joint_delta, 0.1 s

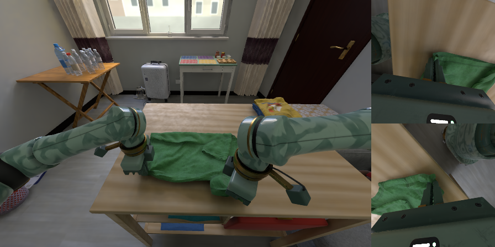R joints 112 41 -91 137 128 -108 72, 385 -134 63, 0 0 -100, -85 53 0, 4. L joints 85 37 -68 120 129 -134 38, 464 140 31, 0 0 -100, 100 1 0, 3. Torso joints 162. Base. Head 0 39. Camera 238 0 423, 78 0 -63, 0 -100 0

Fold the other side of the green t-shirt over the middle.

R517508517481540482438499 L512500498489517498496501 B500500500
